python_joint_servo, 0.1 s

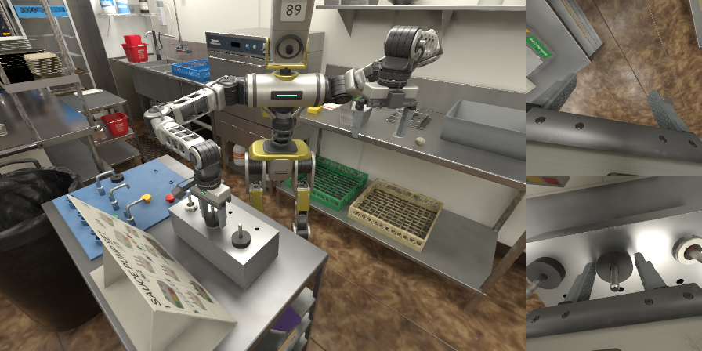R joints 80 46 -81 87 -97 91 80, 501 -248 134, 1 0 -100, -63 -77 0, 61. L joints 134 37 -114 87 123 -96 44, 452 199 372, 0 0 -100, 0 100 0, 110. Torso joints 468. Base. Camera 1055 -130 646, -83 4 -55, 5 100 0
right.servo_j([1.400, 0.797, -1.416, 1.521, -1.696, 1.594, 1.400])
right.gripper.move(0.061)
left.servo_j([2.331, 0.642, -1.992, 1.511, 2.153, -1.683, 0.774])
left.gripper.move(0.110)
torso.move(0.468)
base.move(0.000, 0.000, 0.000)

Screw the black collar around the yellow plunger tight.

right.servo_j([1.405, 0.799, -1.423, 1.522, -1.690, 1.588, 0.929])
